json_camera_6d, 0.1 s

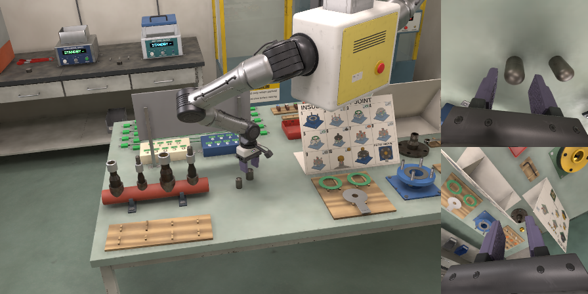R 543 -495 1836, 6 87 50, 35 -48 80, 34. L 121 81 1822, 6 86 50, -78 35 -52, 50. Base. Camera 1045, -6 -87 -50
{"right": {"position": [0.543, -0.495, 1.836], "rotation": [-0.935, -0.128, 0.330, 0.349, -0.483, 0.803], "gripper": 0.034}, "left": {"position": [0.121, 0.081, 1.822], "rotation": [0.623, 0.359, -0.695, -0.780, 0.353, -0.517], "gripper": 0.050}, "base": [0.000, 0.000, 0.000]}

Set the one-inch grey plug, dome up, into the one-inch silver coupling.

{"right": {"position": [0.543, -0.495, 1.836], "rotation": [-0.935, -0.129, 0.329, 0.349, -0.482, 0.804], "gripper": 0.034}, "left": {"position": [0.123, 0.100, 1.833], "rotation": [0.622, 0.360, -0.695, -0.781, 0.353, -0.516], "gripper": 0.050}, "base": [0.000, 0.000, 0.000]}
